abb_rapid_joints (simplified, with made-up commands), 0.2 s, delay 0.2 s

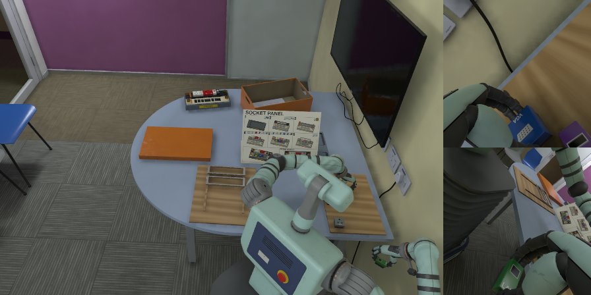R joints 33 58 -4 124 141 -117 -5, 382 -223 131, 0 0 -100, -17 99 0, 38, tips 11 15 104, 19 65 105, 5 65 105. L joints 73 44 -55 73 84 -61 23, 669 133 38, 0 0 -100, -81 58 0, 41, tips 13 -12 105, 20 -65 106, 5 -65 106. Torso joints 162. Base. Camera -587 -365 1419, 47 56 -68, 77 -63 2
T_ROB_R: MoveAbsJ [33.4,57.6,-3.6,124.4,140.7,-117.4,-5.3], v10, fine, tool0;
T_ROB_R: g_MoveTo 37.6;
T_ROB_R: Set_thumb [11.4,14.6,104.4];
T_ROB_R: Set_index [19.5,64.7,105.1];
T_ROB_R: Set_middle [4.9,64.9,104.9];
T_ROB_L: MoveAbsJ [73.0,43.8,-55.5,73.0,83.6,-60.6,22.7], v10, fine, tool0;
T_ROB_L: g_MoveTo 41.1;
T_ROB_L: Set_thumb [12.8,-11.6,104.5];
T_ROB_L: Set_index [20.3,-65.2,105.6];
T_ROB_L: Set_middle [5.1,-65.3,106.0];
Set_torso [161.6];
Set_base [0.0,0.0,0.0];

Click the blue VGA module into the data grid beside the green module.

T_ROB_R: g_MoveTo 22.8;
T_ROB_R: Set_thumb [16.4,51.6,90.4];
T_ROB_R: Set_index [17.9,45.0,100.1];
T_ROB_R: Set_middle [4.5,46.0,98.7];
T_ROB_L: g_MoveTo 23.2;
T_ROB_L: Set_thumb [16.7,-49.6,91.6];
T_ROB_L: Set_index [17.9,-46.6,101.6];
T_ROB_L: Set_middle [5.1,-46.6,99.5];
Set_base [-0.2,0.0,0.0];
